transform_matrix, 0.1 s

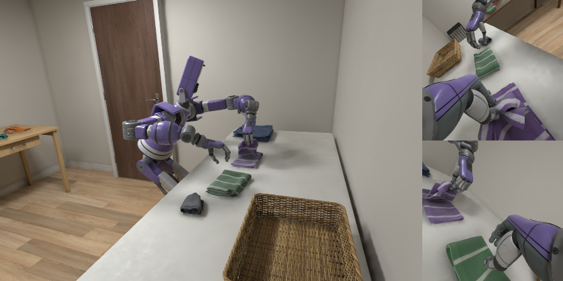R 495 -382 908, 28 13 -95, 86 40 31, 32, tips 15 23 124, 21 70 125, 4 70 125, -13 70 122. L 562 -77 909, 0 20 -98, 0 98 20, 2, tips 14 -34 125, 22 -49 125, 4 -53 127, -13 -47 122. Base. Camera 878 -1534 1393, -34 89 -30, 94 34 -5
right matrix: -0.423 0.861 0.281 0.495 0.906 0.402 0.130 -0.382 -0.001 0.310 -0.951 0.908; gripper: 0.032; thumb: 0.015 0.023 0.124; index: 0.021 0.070 0.125; middle: 0.004 0.070 0.125; ring: -0.013 0.070 0.122
left matrix: -1.000 0.000 0.000 0.562 0.000 0.979 0.204 -0.077 0.000 0.204 -0.979 0.909; gripper: 0.002; thumb: 0.014 -0.034 0.125; index: 0.022 -0.049 0.125; middle: 0.004 -0.053 0.127; ring: -0.013 -0.047 0.122
base: 0.000 0.000 0.000

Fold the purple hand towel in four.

right matrix: -0.423 0.861 0.282 0.495 0.906 0.402 0.131 -0.383 0.000 0.311 -0.950 0.908; index: 0.021 0.071 0.125
left matrix: -1.000 -0.001 0.004 0.562 0.000 0.973 0.231 -0.099 -0.004 0.231 -0.973 0.885; gripper: 0.000; thumb: 0.021 -0.078 0.102; index: 0.017 -0.024 0.111; middle: 0.005 -0.038 0.118
